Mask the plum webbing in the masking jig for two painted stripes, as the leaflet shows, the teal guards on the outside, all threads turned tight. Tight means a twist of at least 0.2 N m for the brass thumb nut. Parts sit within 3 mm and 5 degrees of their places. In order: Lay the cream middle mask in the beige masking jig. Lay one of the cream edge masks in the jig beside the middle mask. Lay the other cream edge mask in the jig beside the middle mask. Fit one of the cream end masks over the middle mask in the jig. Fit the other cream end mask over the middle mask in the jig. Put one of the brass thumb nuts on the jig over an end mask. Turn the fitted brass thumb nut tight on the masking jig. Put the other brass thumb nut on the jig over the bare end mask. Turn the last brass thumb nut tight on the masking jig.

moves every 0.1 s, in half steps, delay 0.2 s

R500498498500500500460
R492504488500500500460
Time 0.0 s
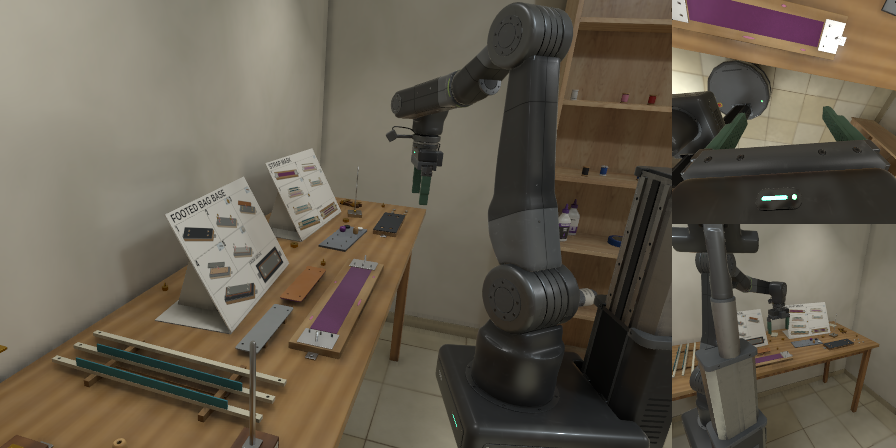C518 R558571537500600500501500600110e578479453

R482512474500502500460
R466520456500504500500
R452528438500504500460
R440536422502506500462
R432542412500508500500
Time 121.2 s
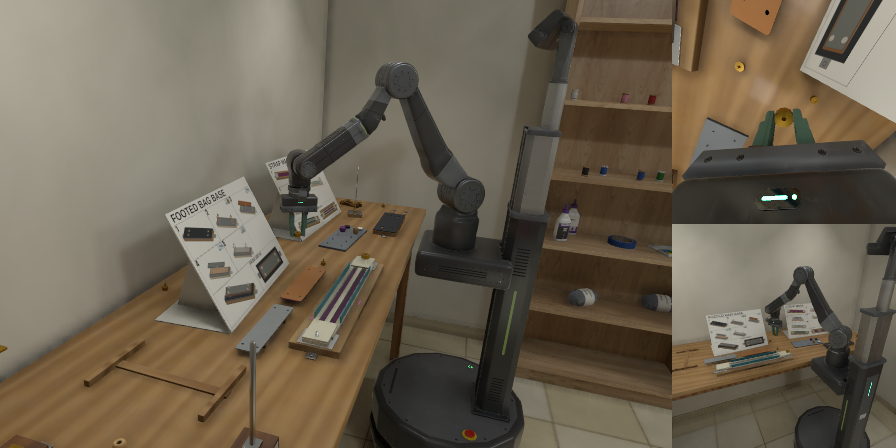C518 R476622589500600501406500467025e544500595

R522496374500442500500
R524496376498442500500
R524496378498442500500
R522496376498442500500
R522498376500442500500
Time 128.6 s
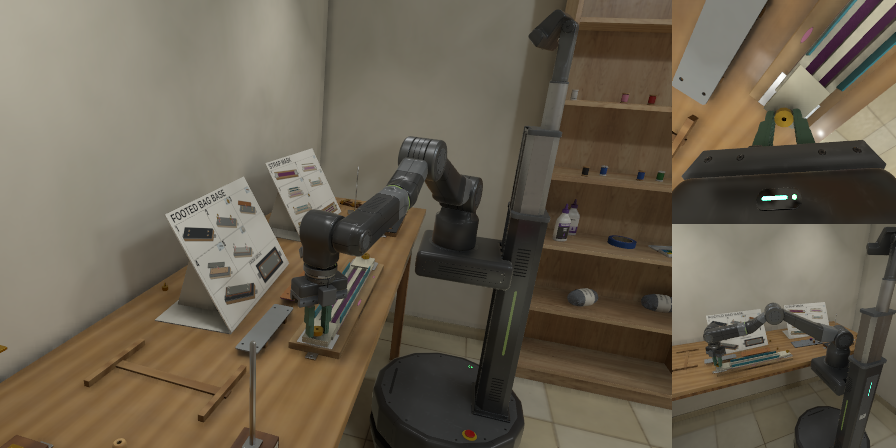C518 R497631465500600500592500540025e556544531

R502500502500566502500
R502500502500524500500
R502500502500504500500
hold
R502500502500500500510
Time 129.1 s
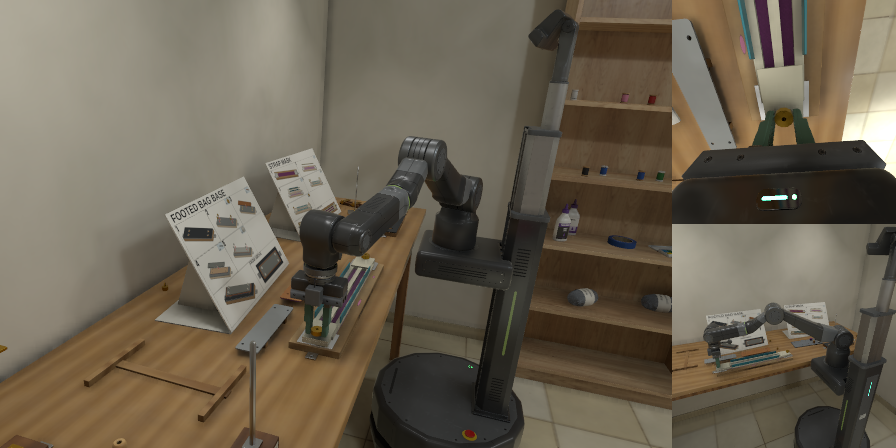C518 R497631465500600500596500472025e556544531

R502500502500500500508
hold
hold
hold
hold
R500496502500492500500
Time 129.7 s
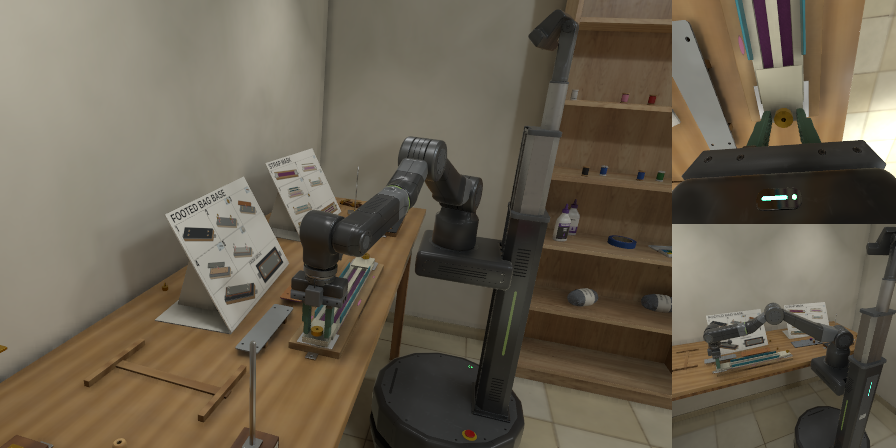C518 R497631465500600500596500471034e556544531

R500498500500454500500
R500498502498412500500
R502498502498392500500
R502496502500390500500
R502498502500390500500
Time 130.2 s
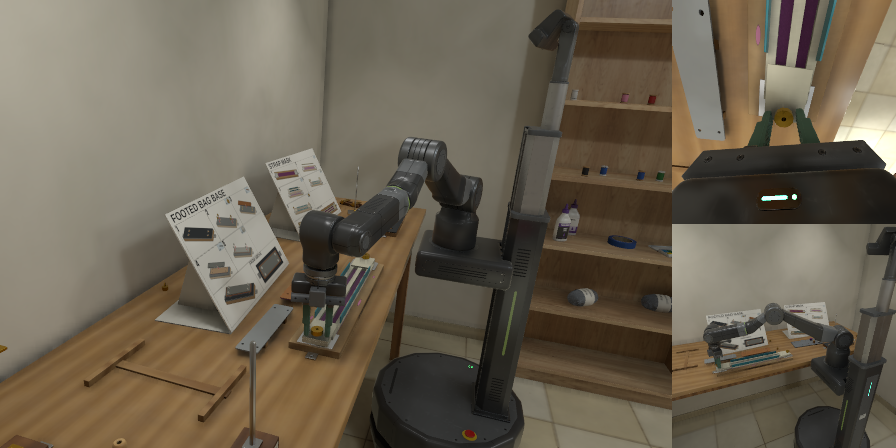C518 R497632465500600500600500504033e556544531

R500500502500388500500
R500498502500388500500
R502498502500390500500
R502498502500390500500
R502498502500388500500
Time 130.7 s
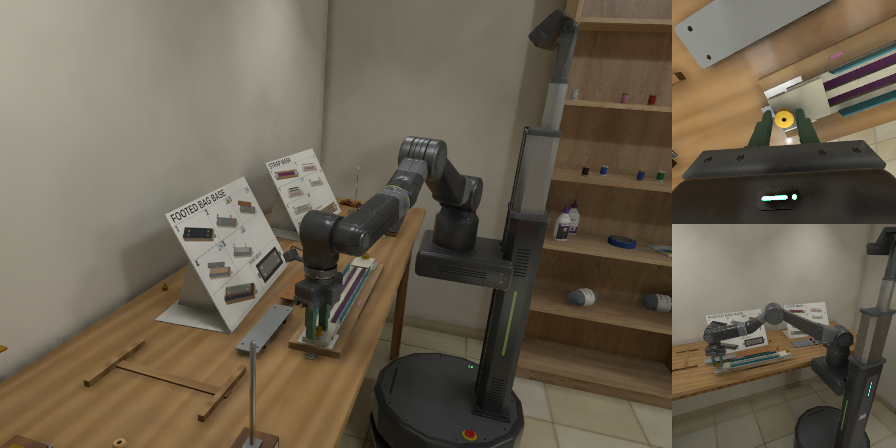C518 R497631465500600500548500588033e556544531

R500498502500388500500
R500498502500390500500
R502498502500390500500
R502498502500388500500
R502498502500388500500
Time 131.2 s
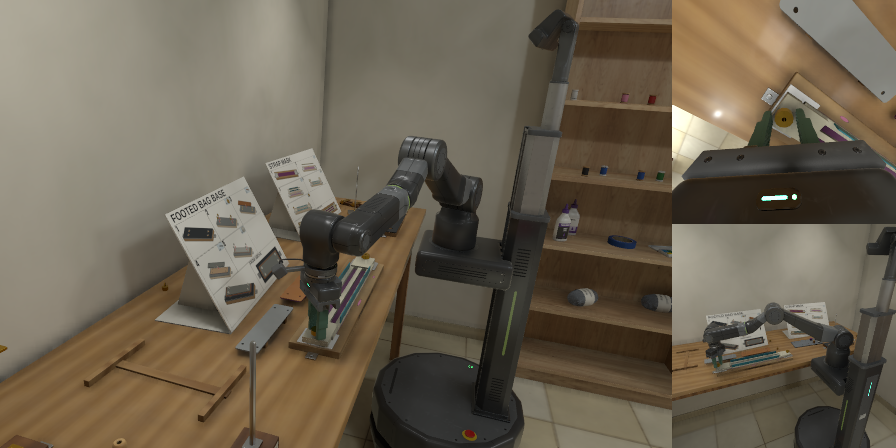C518 R497631465500600500450500587033e556544531

R500498502500390500500
R502498502500390500500
R502498502500388500500
R502498502500388500500
R500498502500390500500
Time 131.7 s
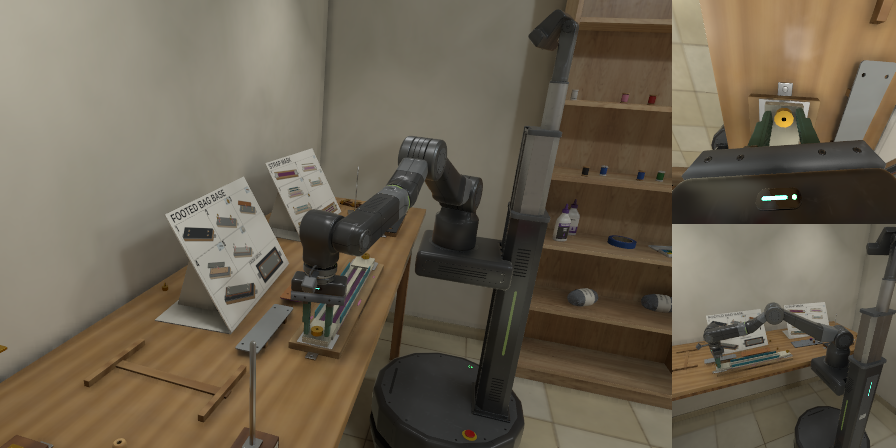C518 R497631465500600500400500502033e556544531

R500498502500390500500
R502498502500388500500
R502498502500388500500
R502498502500390500500
R500498502498390500500
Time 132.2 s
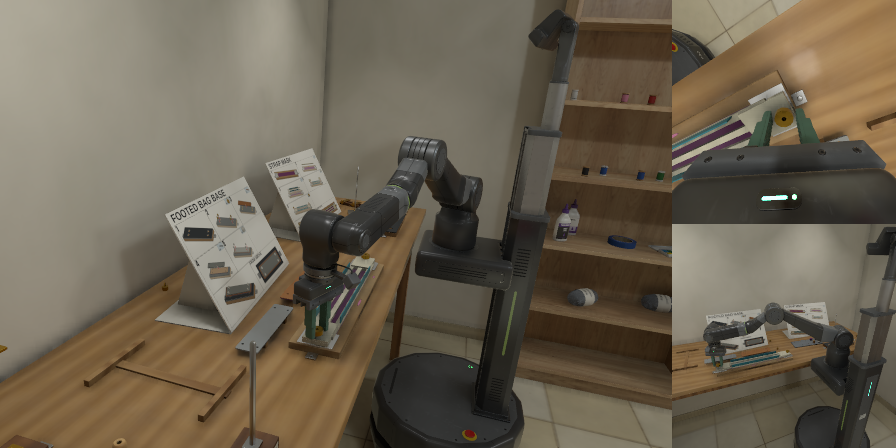C518 R497631465500600500438500421033e556544531

R502498502498388500500
R500498502500388500500
R502498500500396500500
R502500500500436500500
R502498502500476500500
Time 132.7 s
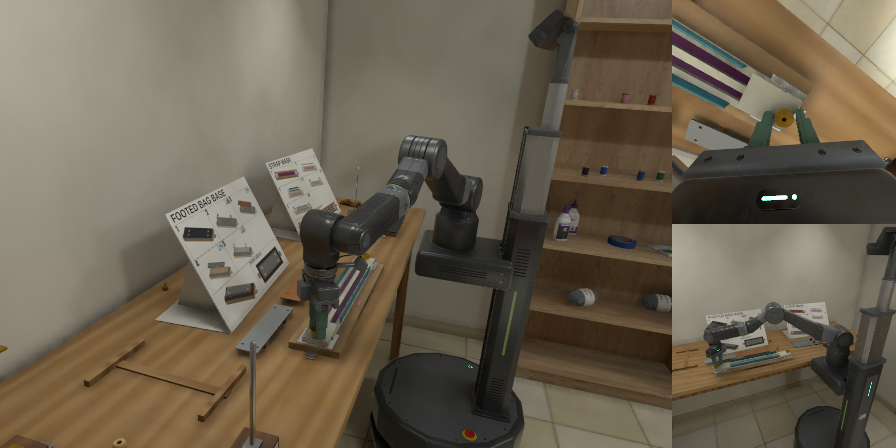C518 R497631465500600500545500411033e556544531

hold
R500498502500500500467
hold
hold
hold
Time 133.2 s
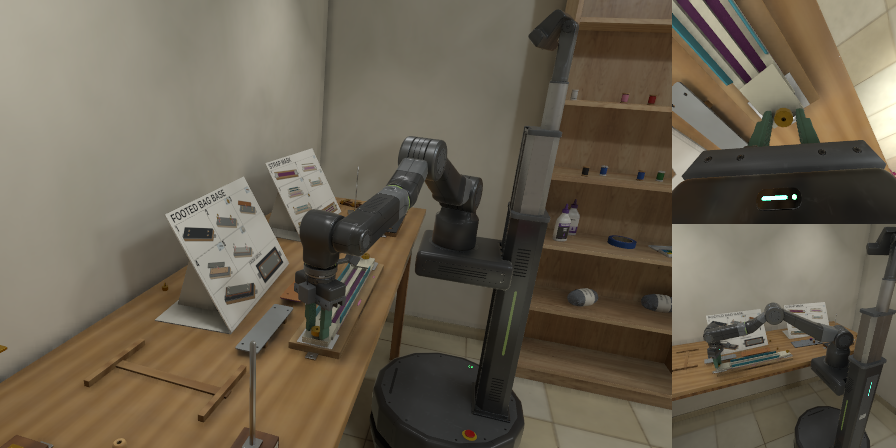C518 R497631465500600500569500428033e556544531

hold
hold
R502498502498508500500
R502498502498546500500
R502498502500588500500
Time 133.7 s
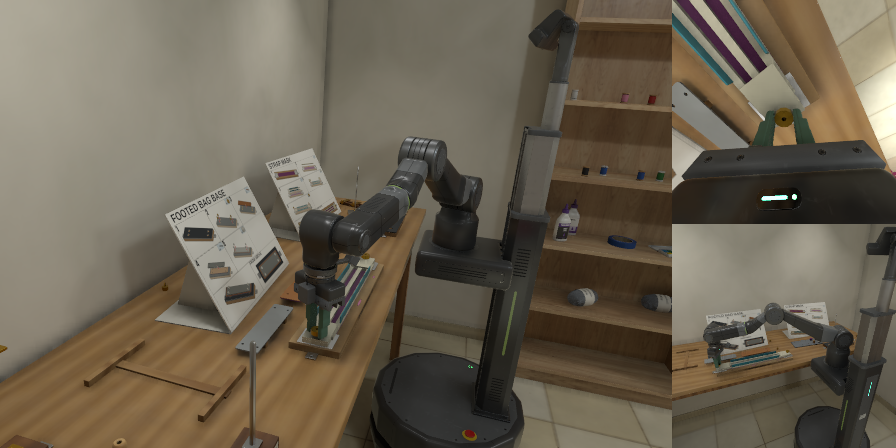C518 R497631465500600501569500428025e556544531

R502498502500608500500
R502498502500610500500
R502498502500610500500
R502498502500610500500
R502498502500612500500
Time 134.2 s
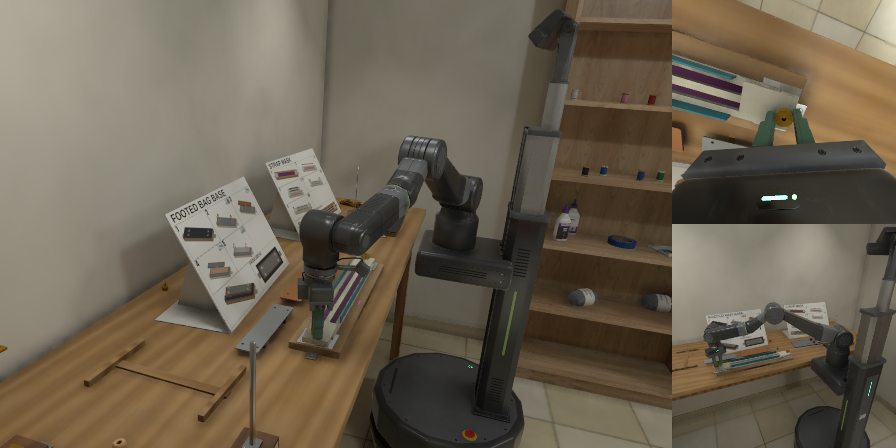C518 R497631465500600500502500400025e556544531

R502498502500612500500
R502498502500612500500
R502498502500610500500
R502498502500610500500
R502498502500612500500
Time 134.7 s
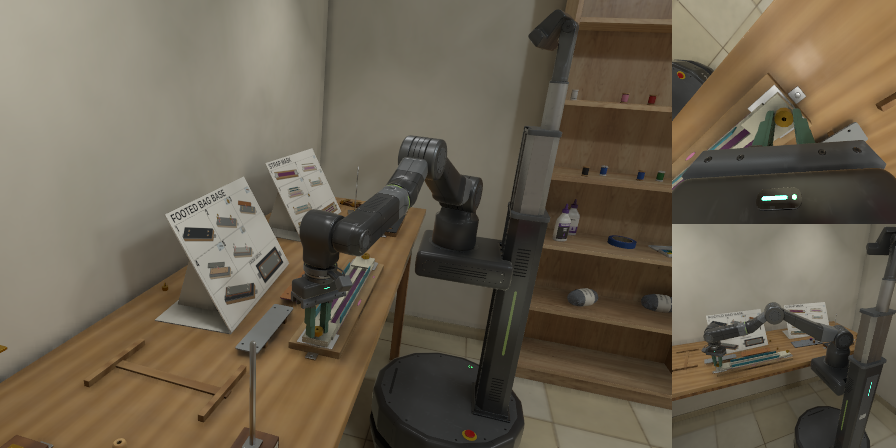C518 R497631465500600500415500447025e556543531

R502498502500612500500
R502498502500612500500
R502498502500610500500
R502498502500610500500
R502498502500612500500
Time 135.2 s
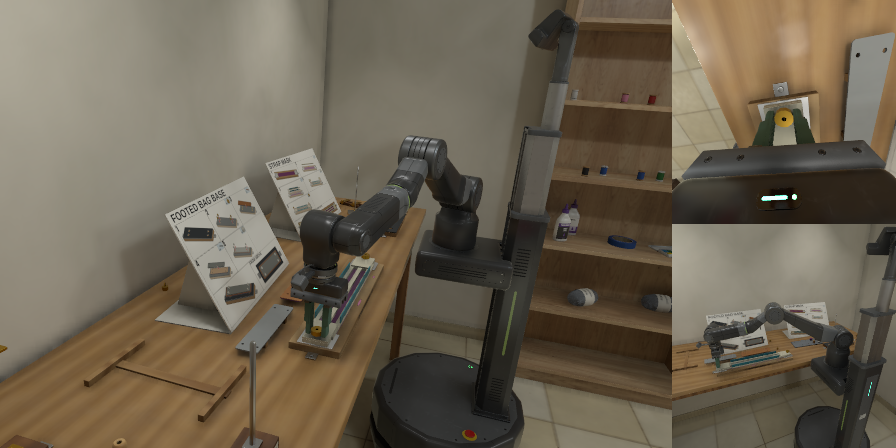C518 R497631465500600500411500545025e556543531

R502498502500612500500
R502498502500612500500
R502498502500610500500
R502498502500610500500
R502498502500612500500
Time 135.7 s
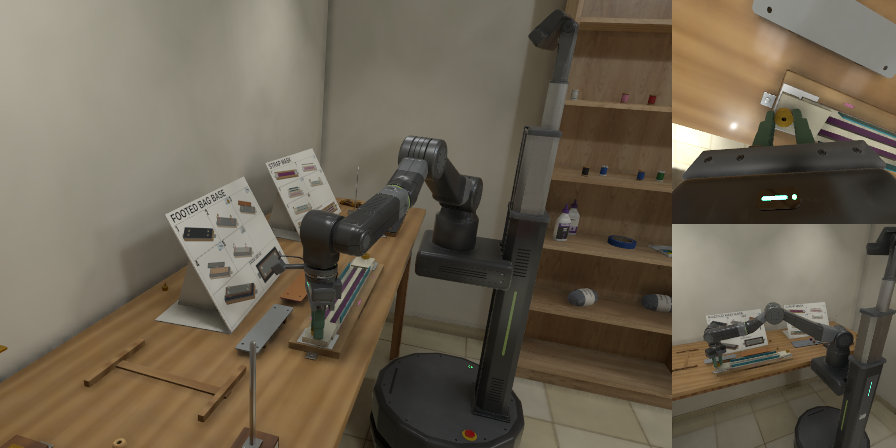C518 R497631465500600500492500600025e556544531

R502498502500612500500
R502498502500612500500
R502498502500610500500
R502498502500610500500
R502498502500612500500
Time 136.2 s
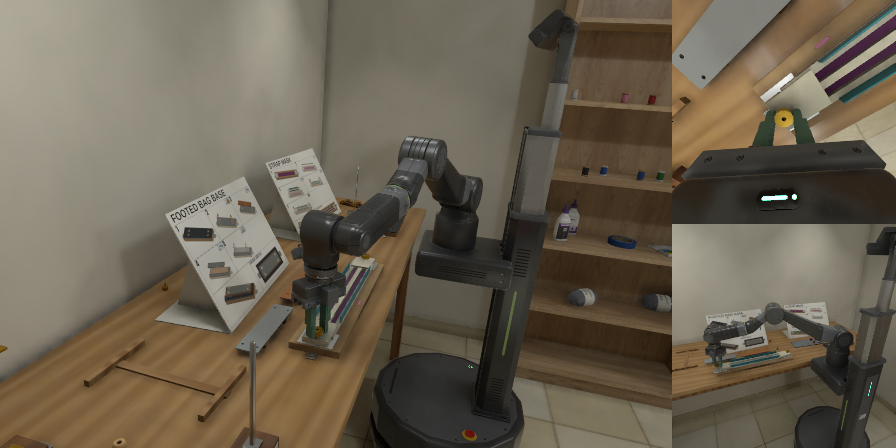C518 R497631465500600500581500558025e556544531

R502498502500604500500
R502498502500566500500
hold
R502498502500504500500
hold
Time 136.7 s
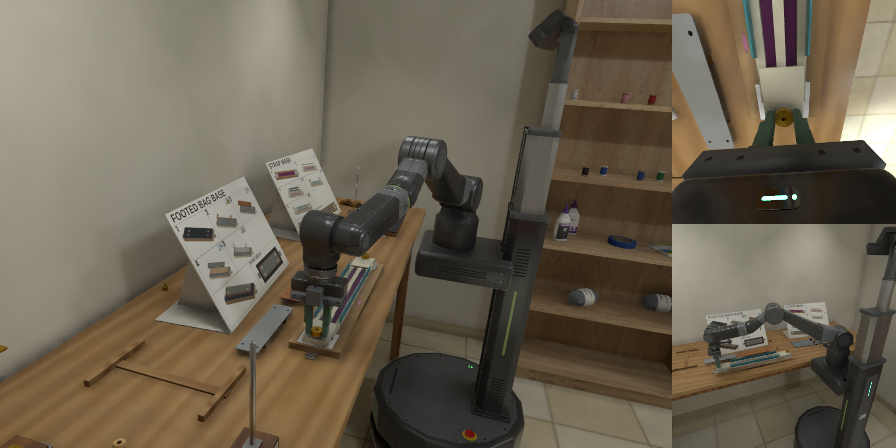C518 R497631465500600500596500473025e556544531

hold
R502498502500500500510
R502498502500500500508
hold
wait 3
R500498502500492500500
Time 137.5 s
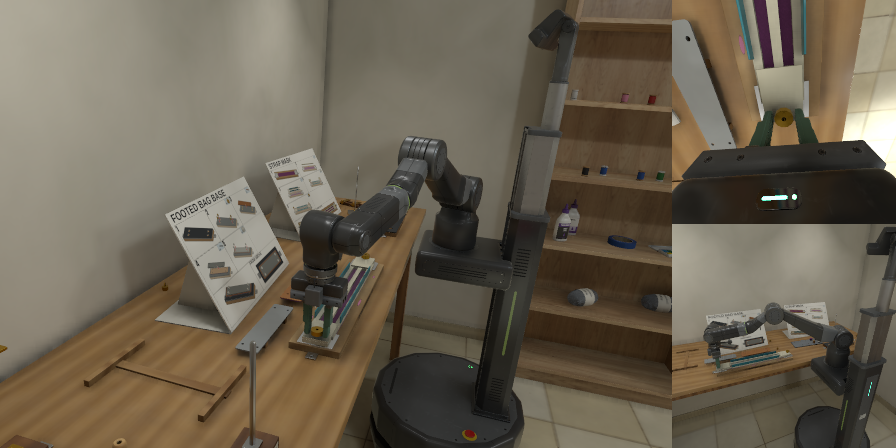C518 R497631465500600500596500471034e556544531

R500498502500454500500
R502498502500414500500
R502498502500394500500
R502498502500388500500
R500498502500388500500
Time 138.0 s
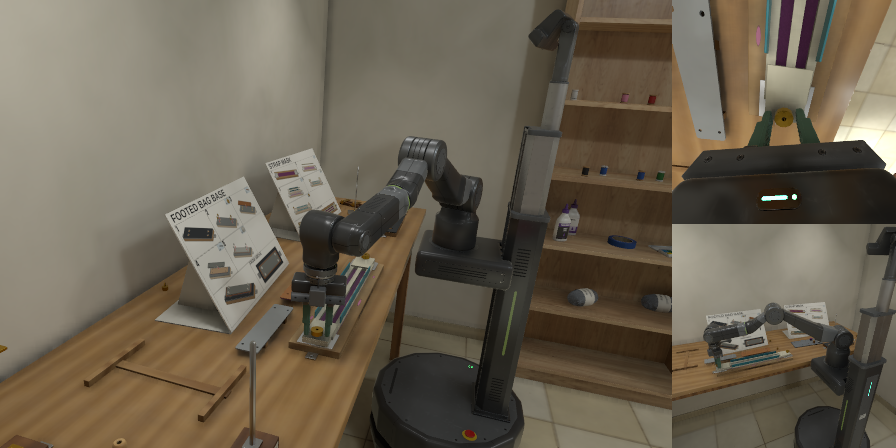C518 R497631465500600500600500504033e556544531

R500498502500388500500
R502498502500390500500
R502498502500390500500
R502498502500388500500
R500498502500388500500
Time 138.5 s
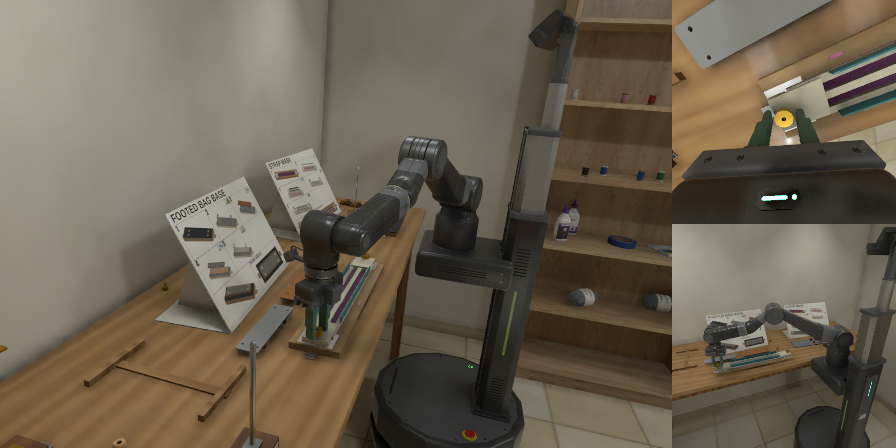C518 R497631465500600500557500582033e556544531

R500498502500390500500
R502498502500390500500
R502498502500388500500
R502498500500388500500
R500498502500390500500
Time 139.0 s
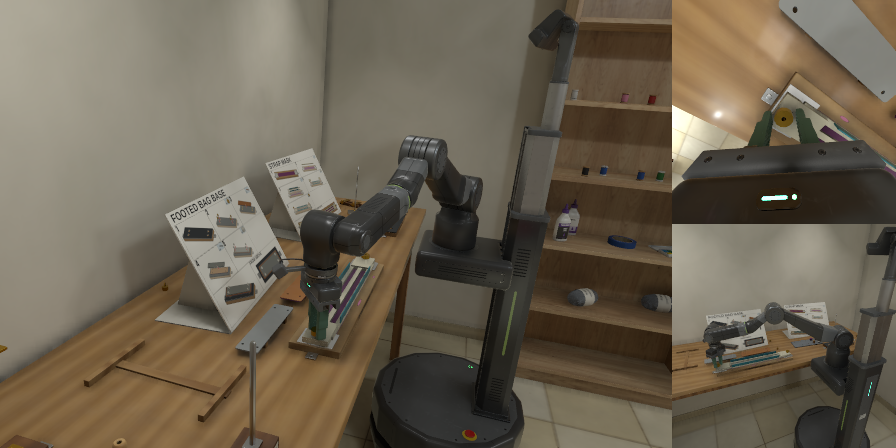C518 R497631465500600500459500591033e556543531

R502500502500390500500
R502498502500388500500
R502498502500388500500
R500498502500390500500
R500498502500390500500
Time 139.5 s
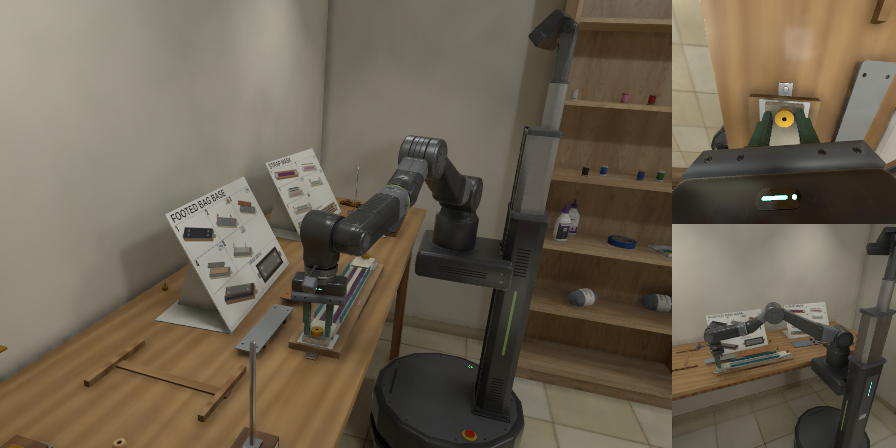C518 R497631465500600500400500502033e556543531

R500498502500388500500
R502498502500388502500
R502500502500390502500
R502498502500390500500
R500498502500388500500
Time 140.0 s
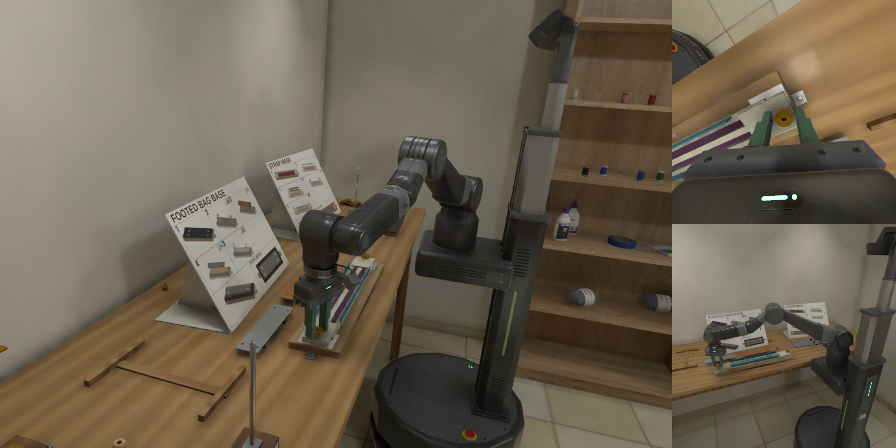C518 R497631465500600500447500415033e556544531

R500498502500388500500
R502498502500390500500
R502498500500396500500
R502498500500434500500
R502498502500476500500
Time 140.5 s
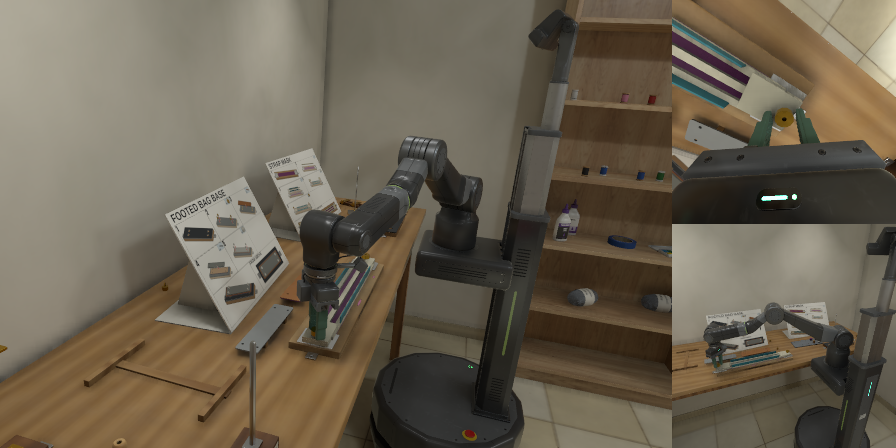C518 R497631465500600500536500407033e556544531

hold
R500498502498500500467
hold
hold
hold
